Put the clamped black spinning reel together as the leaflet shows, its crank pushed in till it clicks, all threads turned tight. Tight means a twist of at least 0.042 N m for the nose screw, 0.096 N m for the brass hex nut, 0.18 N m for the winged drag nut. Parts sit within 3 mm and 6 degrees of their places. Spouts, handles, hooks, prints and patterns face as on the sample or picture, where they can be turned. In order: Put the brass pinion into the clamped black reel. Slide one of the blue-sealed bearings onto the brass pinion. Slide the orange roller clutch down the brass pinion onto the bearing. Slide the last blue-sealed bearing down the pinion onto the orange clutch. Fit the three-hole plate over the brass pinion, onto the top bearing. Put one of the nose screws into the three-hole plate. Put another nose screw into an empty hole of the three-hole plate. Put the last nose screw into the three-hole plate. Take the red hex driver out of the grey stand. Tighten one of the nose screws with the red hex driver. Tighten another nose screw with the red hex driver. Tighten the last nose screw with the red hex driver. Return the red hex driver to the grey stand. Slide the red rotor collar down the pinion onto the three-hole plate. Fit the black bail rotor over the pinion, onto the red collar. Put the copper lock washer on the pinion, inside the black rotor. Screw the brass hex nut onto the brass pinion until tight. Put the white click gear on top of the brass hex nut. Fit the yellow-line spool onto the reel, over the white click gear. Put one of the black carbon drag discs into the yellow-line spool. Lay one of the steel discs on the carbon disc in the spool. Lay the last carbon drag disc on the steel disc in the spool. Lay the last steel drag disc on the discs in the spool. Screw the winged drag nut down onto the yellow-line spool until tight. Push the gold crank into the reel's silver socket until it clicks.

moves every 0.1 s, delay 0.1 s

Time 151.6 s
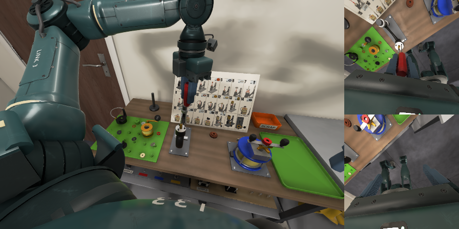C540 R576546263500600500579500439110e617504202 L514554330500600500555500417023e439507335 E537540

L500499500500452500500
L500500500500471500500
L500500500500490500500
hold
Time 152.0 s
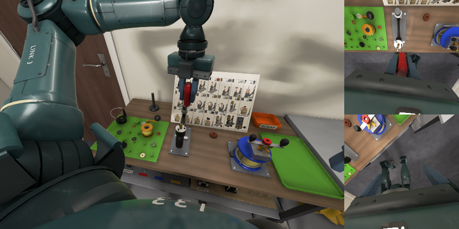C540 R576546263500600500579500439110e617504202 L514554330500600500591500458023e438504333 E537540

hold
L500500500500500500500
L500501500
L500505500
L500508500
L500505500500504500500e499500500
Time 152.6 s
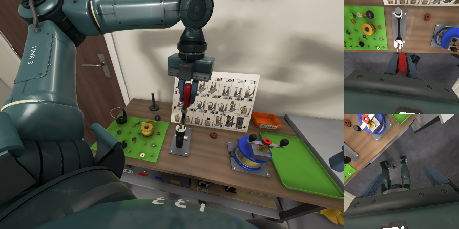C540 R576546263500600500579500439110e617504202 L513555330500600500591500458023e438505334 E537540

L500502500500509500500e499499499
L500501500500519500500
L500501501500529500500
L500501501500534500500
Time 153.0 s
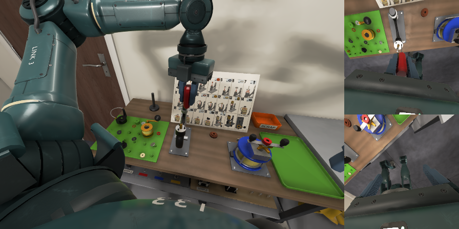C540 R576546263500600500579500439110e617504202 L514556330500600500580500440023e438505334 E537540

L500501500500535500500
L500501500500534500500e500504502
L500501501500534500500
L500501501500535500500
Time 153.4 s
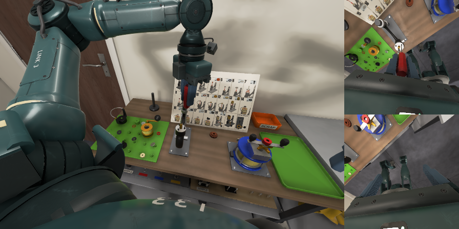C540 R576545263500600500579500439110e617504202 L514555330500600500539500408023e439508335 E537540

L500501501500535500500
L500501500501534500500e500504502
L500501500501535500500
L500501501500535500500
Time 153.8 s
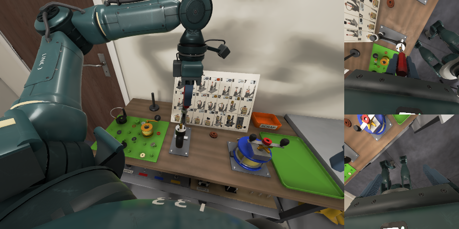C540 R576545263500600500579500439110e617504202 L514555330500600500488500401023e439510337 E537540

L500501501500534500500e500504502
L500501501500535500500
L500501500501533500500
L500500500500492500500
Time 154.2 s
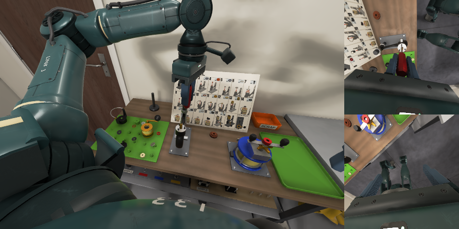C540 R576545263500600500579500439110e617504202 L514556330500600499440499420023e440512338 E537540

hold
hold
hold
hold
L500500500500508500500e499498499
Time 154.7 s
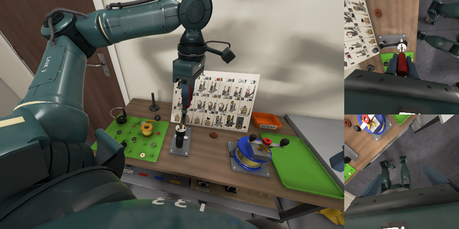C540 R576545263500600500579500439110e617504202 L514555330500600499451499413023e440512338 E537540

L500500500500516500500
L500500500500518500500
L500500500500517500500
L500500500500511500500
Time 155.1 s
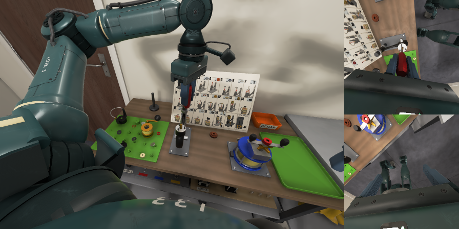C540 R576545263500600500579500439110e617504202 L514555330500600499436499423023e440513338 E537540

hold
hold
L500500500500497500500
L500500500500494500500
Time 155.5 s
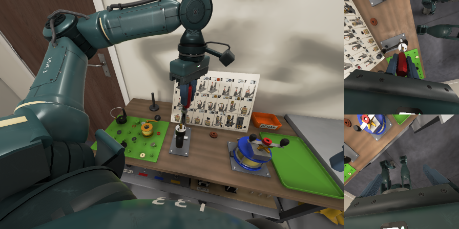C540 R576545263500600500579500439110e617504202 L514556330500600499429499429023e440513338 E537540

L500497500
L500494500500498500500
L500493500
L500493499
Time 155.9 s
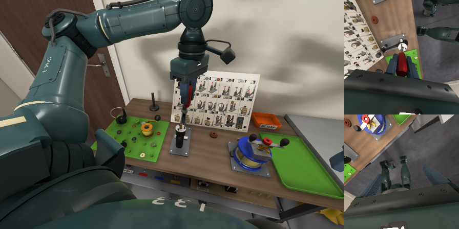C540 R576545263500600500579500439110e617504202 L514554330500600499434499425023e440513338 E537540

hold
L500498500
hold
hold
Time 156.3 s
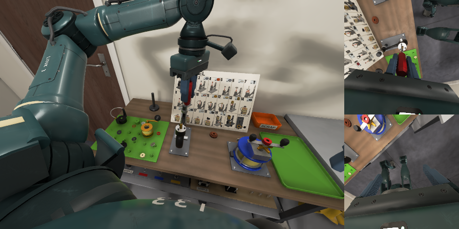C540 R576545263500600500579500439110e617504202 L514552330500600499434499425023e440512338 E537540

L500500499500478500500e499494497
L500500498500455500500
L501500497500448500500e498490495
L500500496500447500500
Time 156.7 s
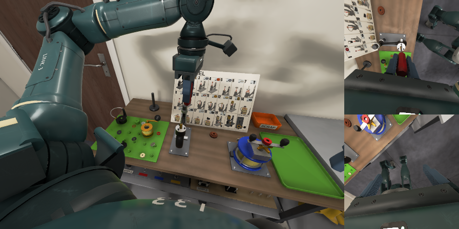C540 R576545263500600500579500439110e617504202 L514552330500600500472500404023e440510337 E537540

L499500494500448500500
L497500493500448500500e496491494
L495500494500448500500e494489492
L493499495500447500500e492491492
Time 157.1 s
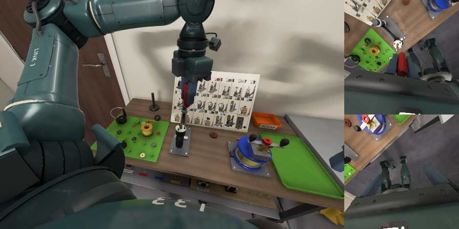C540 R576545263500600500579500439110e617504202 L513552327500600500549500413023e439506334 E537540

L492499498499447500500e491493493
L492500500499447500500e491493493
L493500502500448500500e492494493
L494500503500447500500e493494493
